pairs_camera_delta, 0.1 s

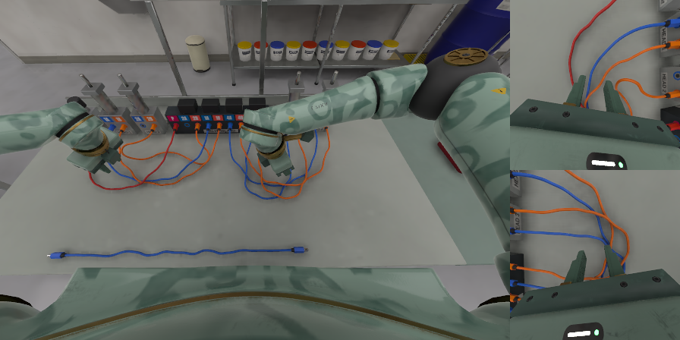R 89 -12 520, 37 35 86, 32 82 -47, 34. L -444 -19 524, -37 34 86, 32 -82 47, 34. Base. Head 0 58. Camera 520, 0 -53 -85

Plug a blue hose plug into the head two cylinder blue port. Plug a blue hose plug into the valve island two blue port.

R: position x=-11 y=+21 z=-8 rotation rx=-1.0 ry=+4.9 rz=+6.9 | L: position x=-55 y=+20 z=-7 rotation rx=-1.0 ry=-4.9 rz=-7.0 | base forward=+0 left=+0 turn_left=+0.0
